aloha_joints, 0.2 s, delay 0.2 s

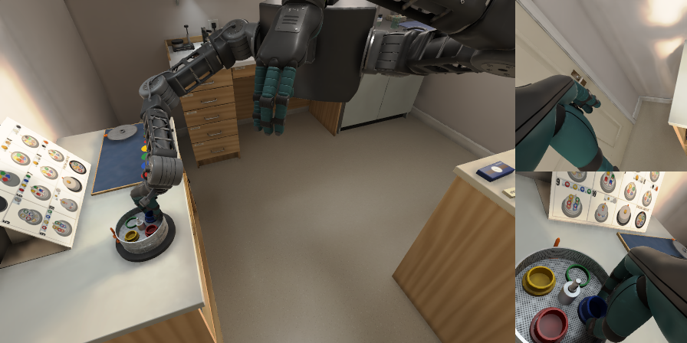R joints 61 40 -75 88 40 -110 134, 563 -314 927, 5 -1 -100, -3 -100 1, 16, tips 16 25 124, 15 66 126, 7 45 63, -11 43 56. L joints 113 34 -78 102 79 -96 66, 520 81 1338, 0 0 -100, -100 0 0, 96, tips 15 12 123, 21 -106 124, 4 -106 125, -13 -107 122. Torso joints 415. Base. Camera 872 220 1537, -66 -34 -67, -42 91 -4
[1.973, 0.592, -1.362, 1.782, 1.387, -1.680, 1.158, 1.00, 0.015, 0.012, 0.123, 0.021, -0.106, 0.124, 0.004, -0.106, 0.125, -0.013, -0.107, 0.122, 1.065, 0.702, -1.317, 1.528, 0.702, -1.922, 2.347, 0.16, 0.016, 0.025, 0.124, 0.015, 0.066, 0.126, 0.007, 0.045, 0.063, -0.011, 0.043, 0.056, 0.415, 0.000, 0.000, 0.000]

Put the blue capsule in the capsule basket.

[1.972, 0.592, -1.362, 1.781, 1.387, -1.680, 1.158, 1.00, 0.015, 0.012, 0.123, 0.021, -0.106, 0.124, 0.004, -0.106, 0.125, -0.013, -0.107, 0.122, 1.072, 0.708, -1.309, 1.540, 0.706, -1.936, 2.342, 0.24, 0.016, 0.019, 0.124, 0.016, 0.072, 0.126, 0.007, 0.045, 0.063, -0.010, 0.043, 0.056, 0.415, 0.000, 0.000, 0.000]
